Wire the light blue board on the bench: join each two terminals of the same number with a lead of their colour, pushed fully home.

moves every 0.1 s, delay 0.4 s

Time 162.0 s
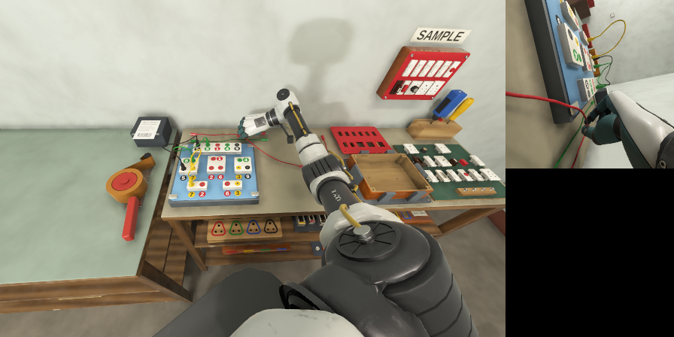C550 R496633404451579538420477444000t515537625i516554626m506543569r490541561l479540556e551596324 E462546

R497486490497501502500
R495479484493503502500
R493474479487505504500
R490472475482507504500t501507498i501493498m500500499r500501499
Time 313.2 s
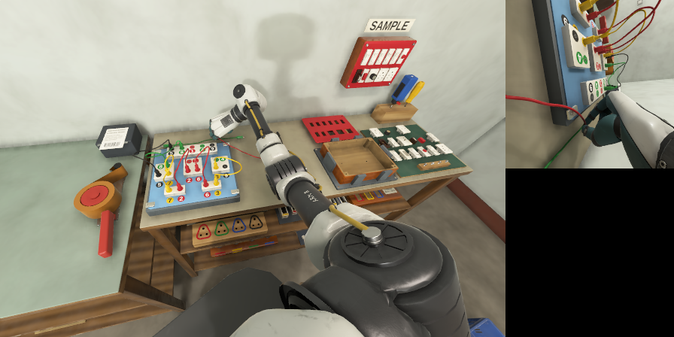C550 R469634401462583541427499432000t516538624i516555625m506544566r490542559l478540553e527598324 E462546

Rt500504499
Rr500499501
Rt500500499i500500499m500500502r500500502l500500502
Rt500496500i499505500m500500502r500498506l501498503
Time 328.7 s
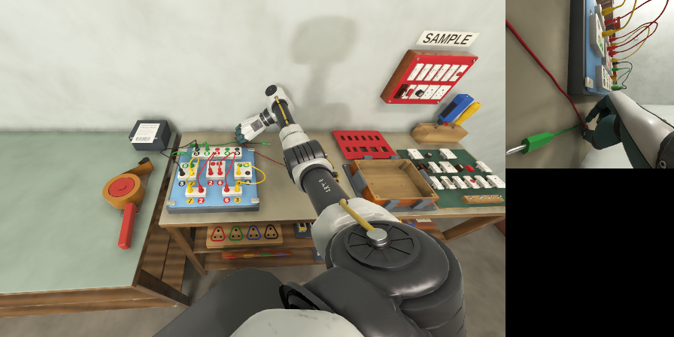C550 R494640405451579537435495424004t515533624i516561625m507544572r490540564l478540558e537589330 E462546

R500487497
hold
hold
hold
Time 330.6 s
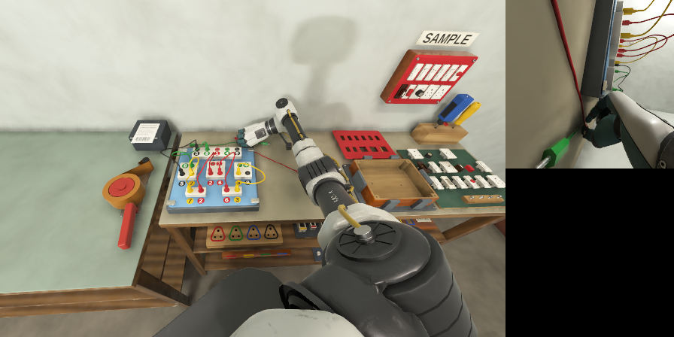C550 R494641405438560550435495424000t515536624i516559625m506543574r490540566l479539559e548597324 E462546

Rm500500497r500500497l500500498
Rt501501500m500500497r500500497l500500498
hold
Rr500501498
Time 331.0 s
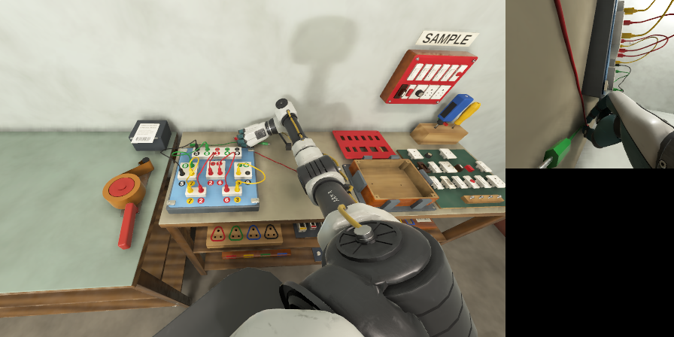C550 R494642406438560550435495424000t514538623i516557624m506544572r490541564l479540558e548597324 E462546

R498499500m500500499l500501499
R496499502
hold
R498499500i500499500
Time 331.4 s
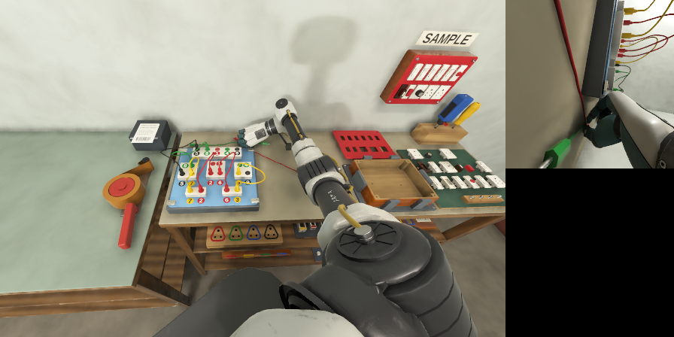C550 R494642406438560550435495424000t514539623i516557624m506544568r490541560l478540555e548597324 E462546

R499499499499500499500
R499498498498500497500
R499495499494500493500t501501500
R499490499490500489500
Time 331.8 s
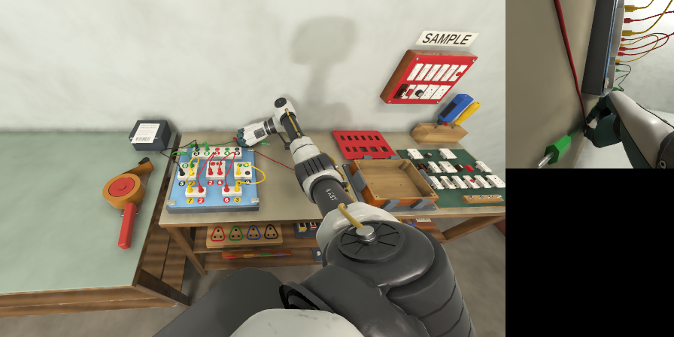C550 R493642407438560550435495424000t514539623i516557624m506544567r490541559l478541554e546596326 E462546

R498484499490500490500
R499481498493500493500r500500501
R500487498m500500501
R500493498l501499501
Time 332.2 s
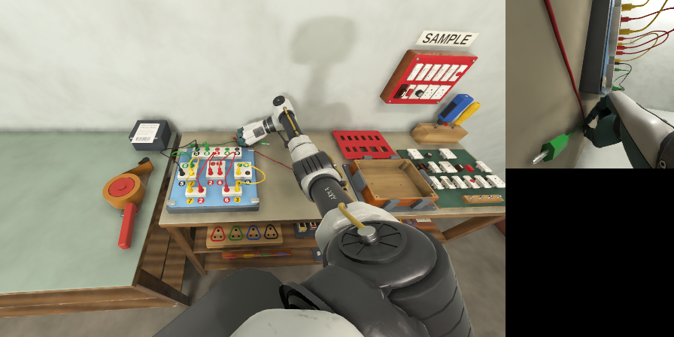C550 R493641407440565547435495424000t515539623i516557624m506544567r490541559l478541554e543594327 E462546

R500497498500500499500
hold
hold
hold
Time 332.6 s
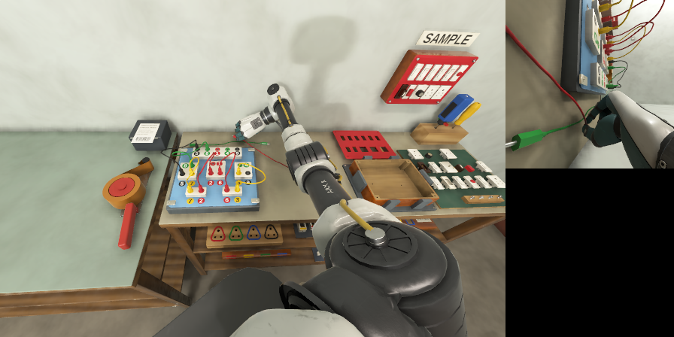C550 R493637407448576540434494425000t515539623i516557624m506544567r490541560l478541554e539590330 E462546

R500489497
R500482497
R500484497
hold
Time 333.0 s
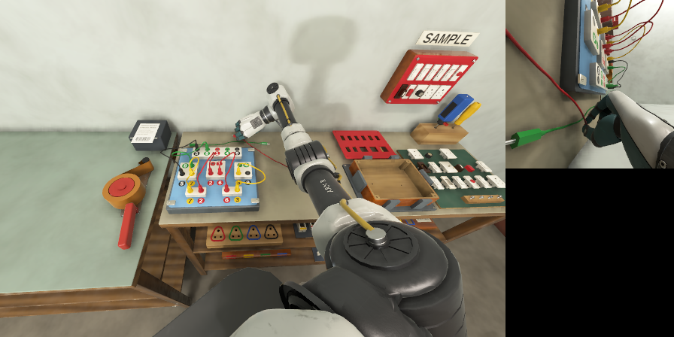C550 R493636407448576539434494425000t515539623i516557624m506544568r490541560l479540555e539589330 E462546

hold
hold
hold
R503488495499501503500
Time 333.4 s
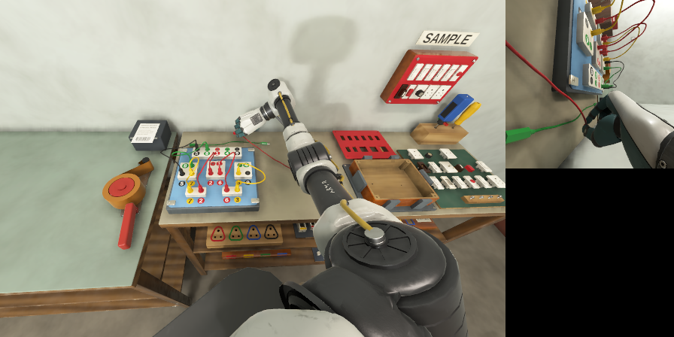C550 R492632407448576540434495425000t515539623i516557624m506544568r490541560l479540555e540590329 E462546

R506479491496503506500
R513477483490508510500
R516483475485511512500
R518493469480513506500
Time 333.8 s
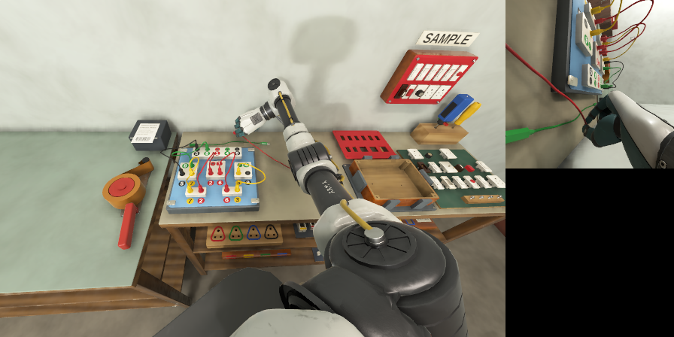C550 R493632406448576539434494425000t515539623i516557624m506544568r490541560l479540555e541590329 E462546

R515503469479512498500i500498500
R504512482487510489500t500502499m500500499l500501499
R494517497498506481500t500503499i500497499r499500499
R487517504508500478500m500500498r499501498l500501499
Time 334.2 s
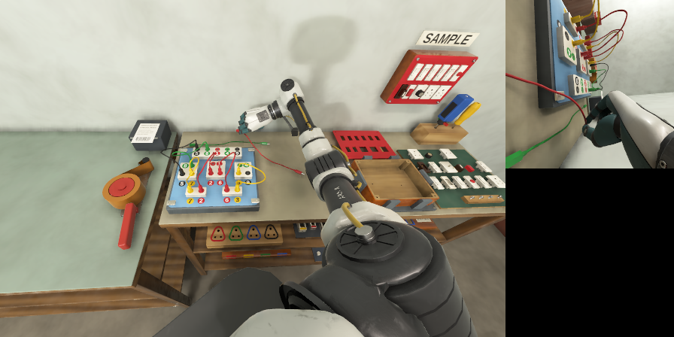C550 R497625400443574535429477434000t515539623i516557624m506544568r490541560l479540555e556594324 E462546

R488512503512496483500t500499502i500499501m500500507r500499506l500498506
R494505500i500500502
Rt500500501i500499501
Rt500504500i501496500
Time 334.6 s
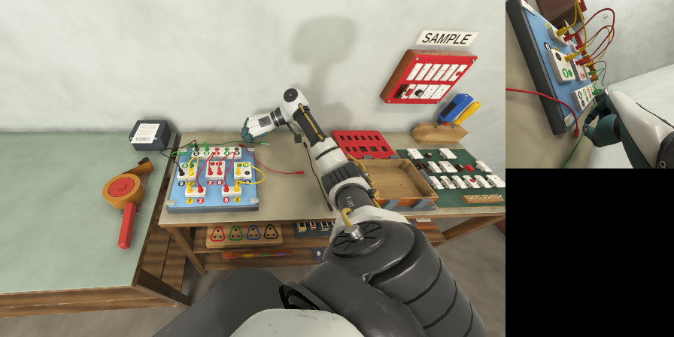C550 R500630393459587528417477449000t515541622i516555624m506544567r490541560l479541554e562598320 E462546

R500498499500500499500t500503499i500496499l501501499
Rt500506498i501492497m500500497r500500497l501500497
Rt500506498l501500497
Rt501505499i501495499m500500497r500500497l500500497
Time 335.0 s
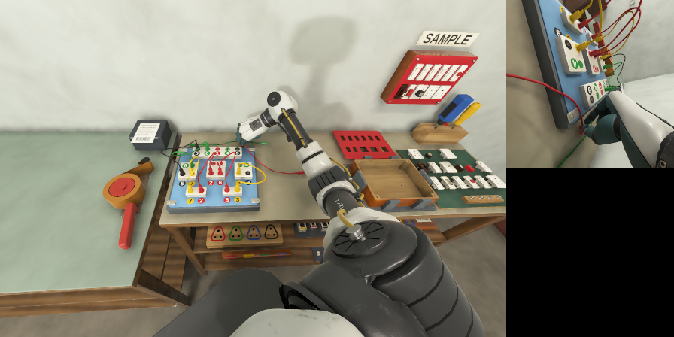C550 R498634395471589536417495445000t515540624i516554626m506544574r490540566l478539560e556601319 E462546

R500497499t501504499i501496499m500500498
R499494500t500500499i500500499m500499500r499500500l500500501
R498489502t500494500i499506500m500500503r500500502
R496484504t500492499i499511500m500500504r500501503l500500503
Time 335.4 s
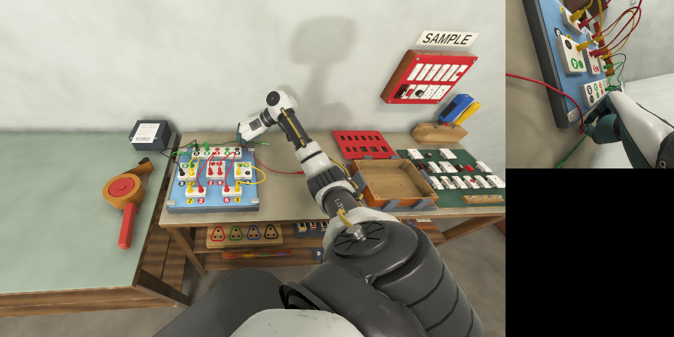C550 R498634395472589536416496445000t515541624i517552625m506544572r490540564l479539557e556601319 E462546

R496482504t500494500r500500502
R497488502i499507499r500500502
Ri499503500
hold
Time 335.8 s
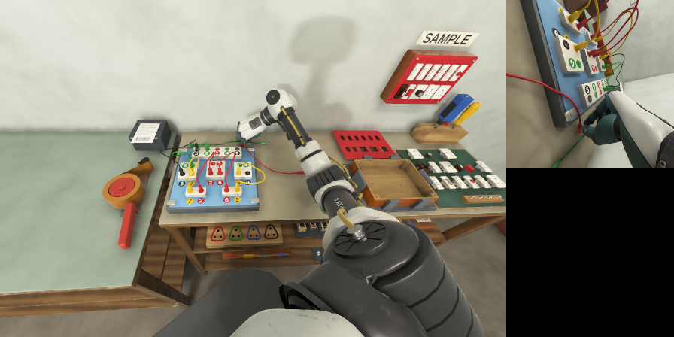C550 R497632395472589536417496445000t515538624i517551625m506543572r490540563l479539557e555601320 E462546

hold
hold
hold
hold
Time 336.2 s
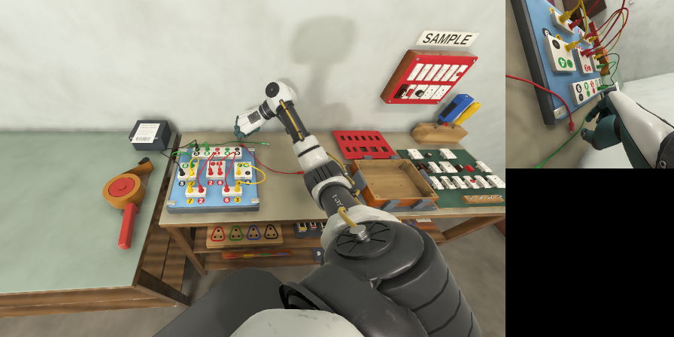C550 R496628397472589536416496445006t515532624i515561626m506544574r490540566l479539559e553599322 E462546

hold
hold
R500499499
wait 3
R500504499497506502500
R501510500493511505500
R502513500492514506500
R502513500492513506500
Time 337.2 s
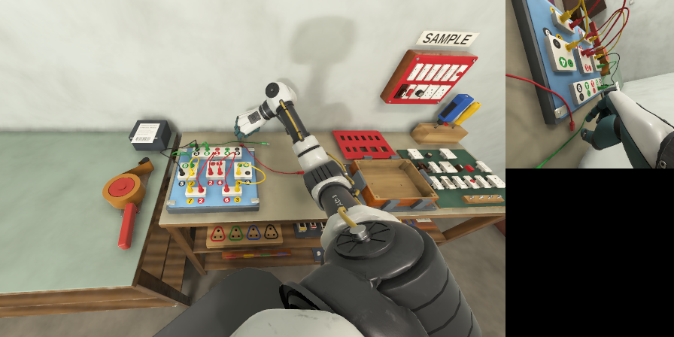C550 R496628397472589536416496445006t515532624i515561626m506544574r490540566l479539559e553599322 E462546

R501511496495508504500
R500508494
R500505494
R500503496
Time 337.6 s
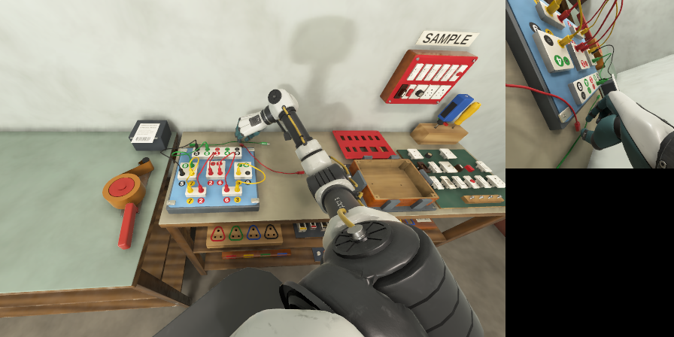C550 R497633397471590532410486460006t515532624i515561626m506544574r490540566l479539559e555600320 E462546

hold
R500498498
Rt500505500i501494500
hold
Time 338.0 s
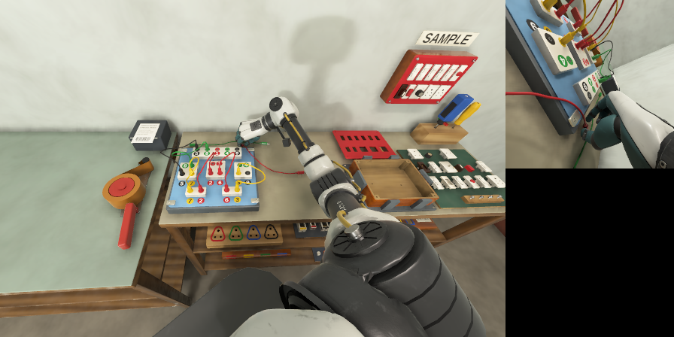C550 R497637396471591530408482464006t515532624i515561626m506544574r490540566l479539559e558602318 E462546

Rt500505500i501494500
Rt500505500i501494500
Ri500496500
Rt501503499i501495498m500500499r500500499
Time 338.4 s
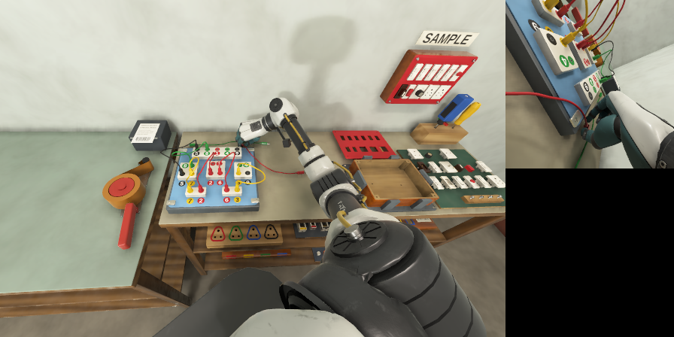C550 R497637396470591531408482464002t515534624i516558626m506544574r490540566l479539559e558602318 E462546

Rt501508498i501491497m500500497r500500497l500500498
Rl501500497
R500497499m500500497r500500497
R500494499m500500497r500500497l501501498
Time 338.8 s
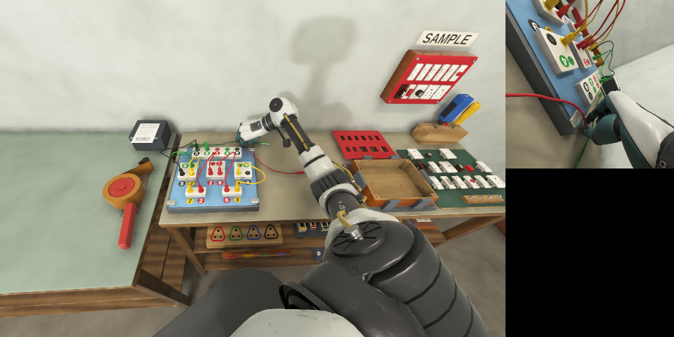C550 R497637396470591531408482464000t515537625i516555627m506544574r490540566l479539559e558602318 E462546

R500491499m500500497l500501498
R499486498
R499484498m500500498r500501498l500501499
R500487498
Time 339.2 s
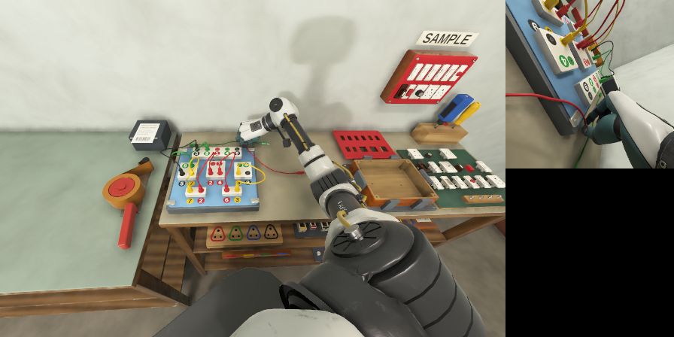C550 R497637396470591531408482464000t515538625i516554626m506544571r490540563l479539556e558602318 E462546

hold
hold
hold
R507494496498502501500t501508497i502490497m500500499l500500499
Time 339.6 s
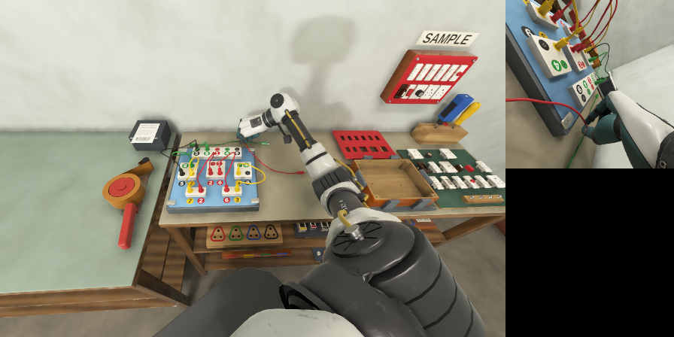C550 R497632396470590531408482464000t515538625i516554626m507544568r490541560l479541554e559601318 E462546

R516489492495503503500r499501499
R524485489488505506500
R527483488482508509500m500500499
R529481489478510509500
R525478491477510507500t501507498i501493498
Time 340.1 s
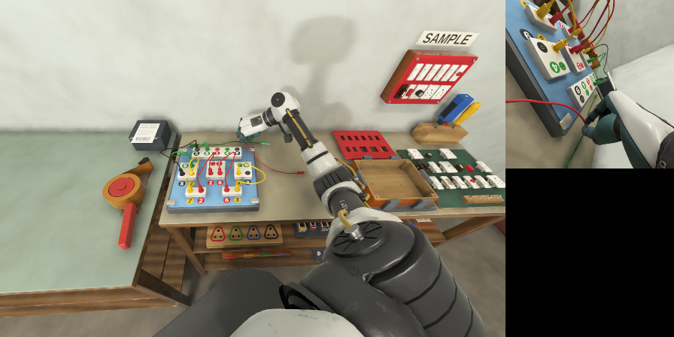C550 R498631395470591530408481465000t515538625i516554626m507544567r490541560l479541554e561600318 E462546

R509475496476510504500m500500501r500500501
R489474502476511501500l501499501
R467479512476512498500m500500502
R451485518477512495500
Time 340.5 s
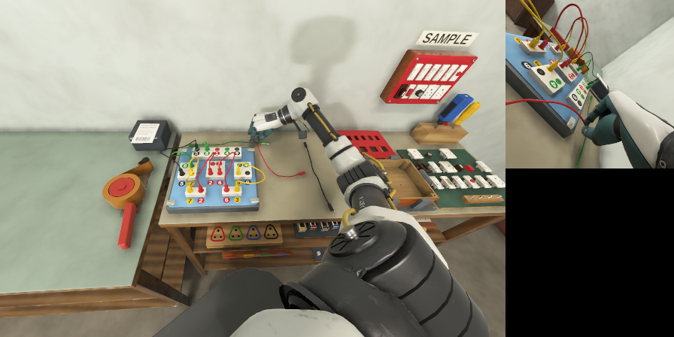C550 R508625390463592512408465481000t515537625i517553626m507544566r490542559l478541553e574592317 E462546

R443488518478512491500
R443486512479511488500
R449485497480508487500
R459488482481505488500t501508498
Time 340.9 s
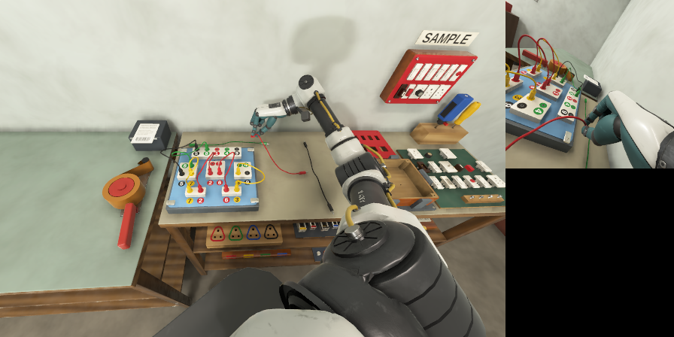C550 R505615391460591486408461510000t515537625i517553626m507544567r490542560l479540554e567591322 E462546

R470501475484503490500i501492498m500500499
R478513475488501492500
R485518480493500495500
R489515485497500498500
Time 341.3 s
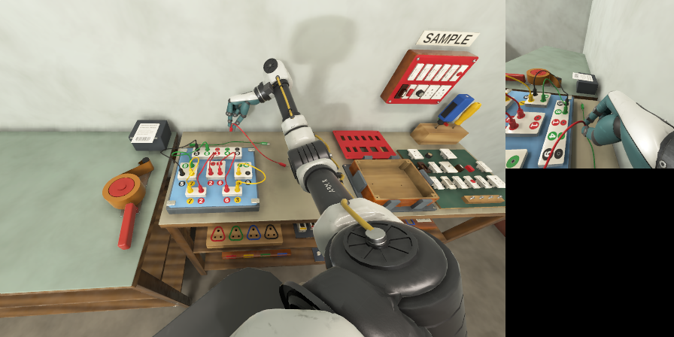C551 R484611394470588463407482532000t515537625i517553626m507544568r490542560l479540554e538589330 E462546

R495508491
hold
hold
R500498499
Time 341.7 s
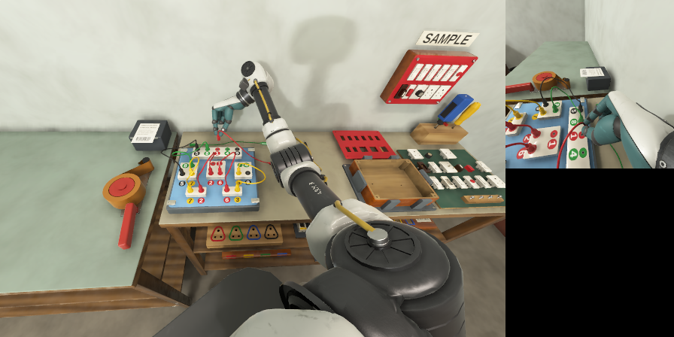C550 R474614385479582447407500536000t515537625i517553626m507544567r490542560l479540554e529592328 E462546

hold
hold
R499500500495500498500
R499503500490500497500
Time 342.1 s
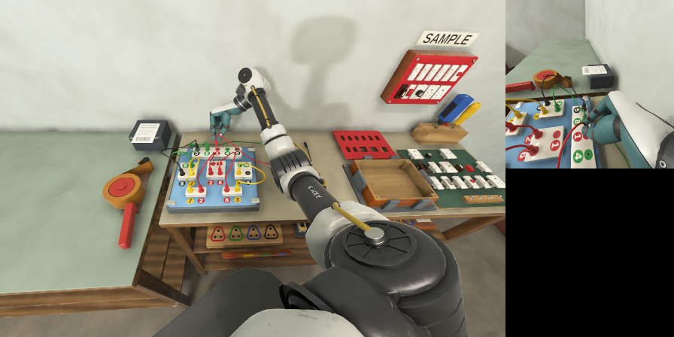C550 R472617383479582447407500537000t515537625i517553626m507544567r490542560l479540554e529595327 E462546

R499503499492500498500
R500503498
R500503498
R500504498
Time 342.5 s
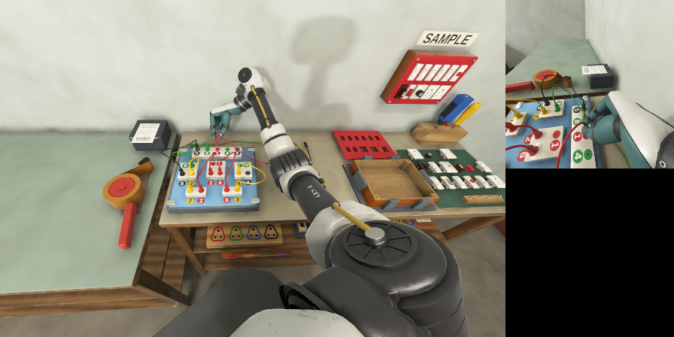C550 R472617383480581445407502537000t515537625i517553626m507544567r490542560l479540554e528593328 E462546

hold
hold
hold
hold
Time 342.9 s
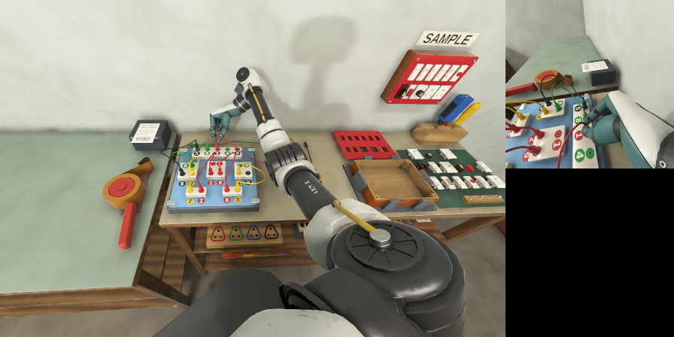C550 R472619383481577439407506536000t515537625i517553626m507544567r490542560l479540554e525590329 E462546

hold
hold
hold
R501503499r500500499l500501499
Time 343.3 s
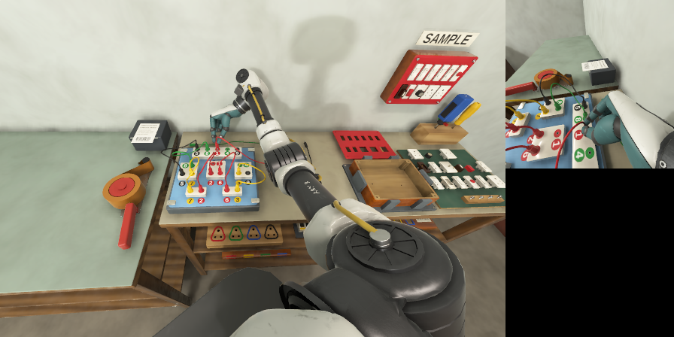C550 R472620383481577439407506536000t515537625i517553626m507544567r490542560l479540554e525591329 E462546

R501506499t501509497m500500499
R500507498i501491497
R500506498t501510497r500500499
R500506498m500501499r500501499l500500499
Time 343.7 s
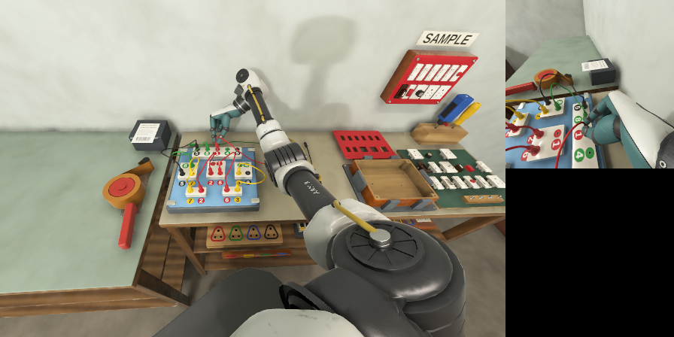C550 R472620383481577439407506536000t515537625i517553626m507544567r490542560l479540554e525591329 E462546

R501507499
R501508499r500501499
R501508499
R501507499
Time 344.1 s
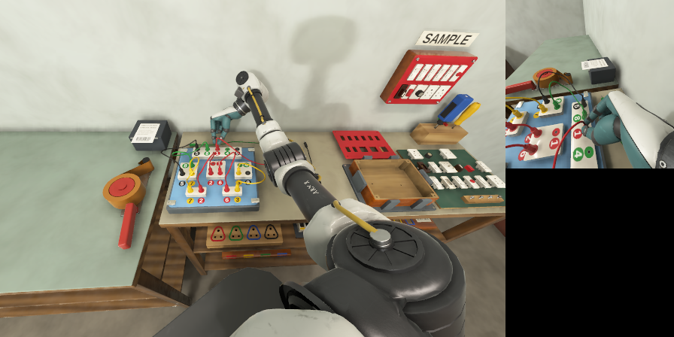C550 R472622384481577439407506536000t516537625i518553626m507544566r490542559l478541553e525590329 E462546

R501509499
hold
hold
hold
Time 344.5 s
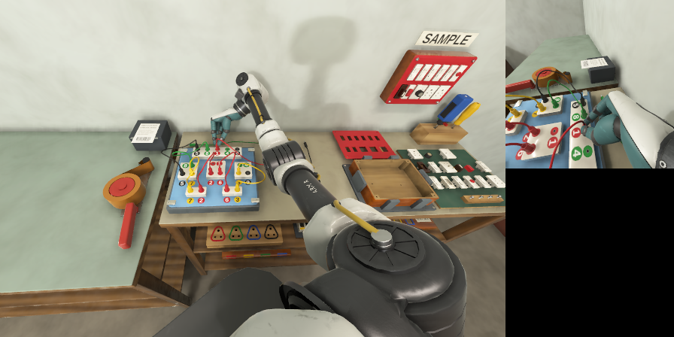C550 R472624385481577439407506536000t517537625i518553626m507545565r490543558l478541553e524589330 E462546

R501505498
R501502498
R500499498
R500497498500500499500
R500497498
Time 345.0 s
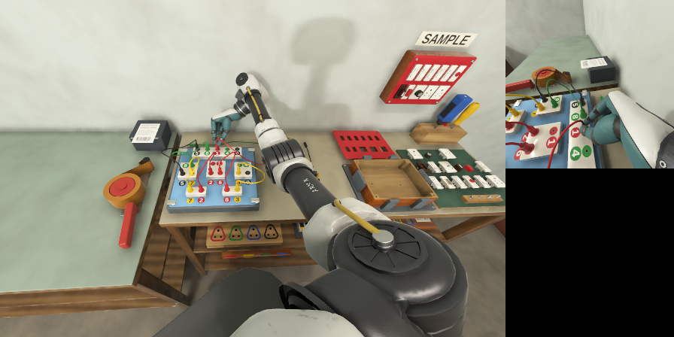C550 R472624385481577439407505536000t519536625i518552626m507545565r490543558l478541552e523588330 E462546

R500496498m500500499
Rt500504499i500497499m500499501r500499501l501500501
Rt500496500i499506500m500499505r500500503l500500502
Rt500492500i498511500m500498508r500499505l501498505
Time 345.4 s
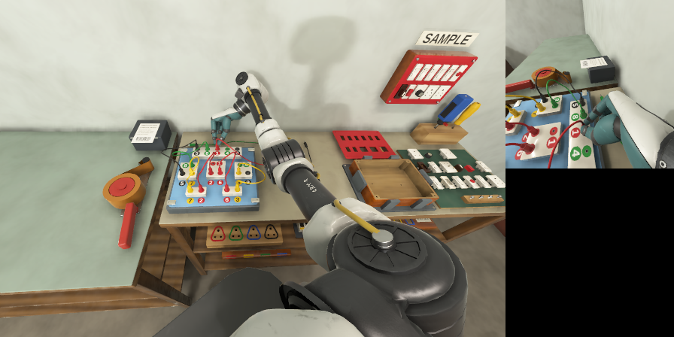C550 R472624385481577439407506536000t517537625i518552626m507545565r490543558l478541552e524589330 E462546

Rt501491501i498511500m500500507r500499503l500499503
Rt501493501m500500502r500500502
Rm500501502r500500502l500500502
Rt500499500
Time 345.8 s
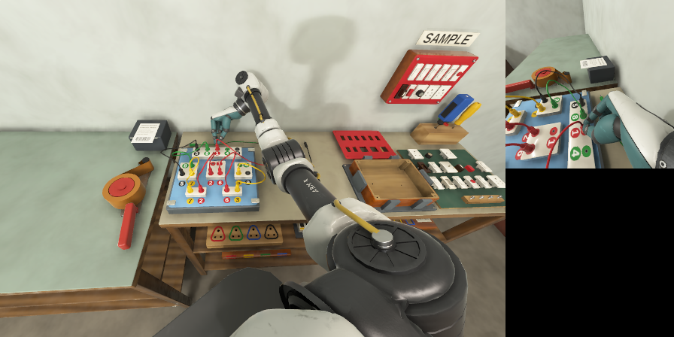C550 R472623385482577439407507536000t515541624i517551625m507544567r490542559l478541553e524589329 E462546

R500496498r500500502
R501487498r500499501l501500501
R502477499r500499501l501500501
R506467499503502497500r500499501
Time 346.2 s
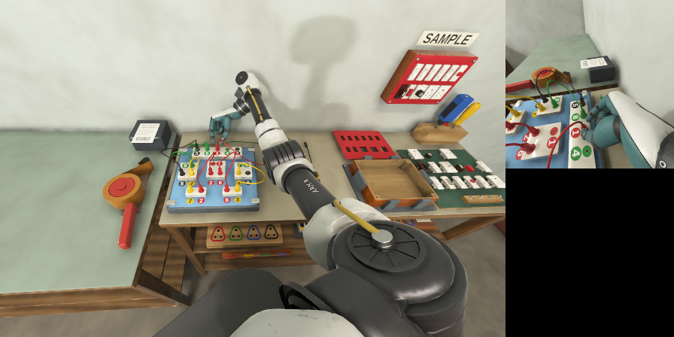C550 R472623385482577439407507536005t515532624i516561625m507544573r490542563l478539558e524589329 E462546

R510461497506504494500
R515460494511507490500
R520463493514510487500
R525470491517513486500
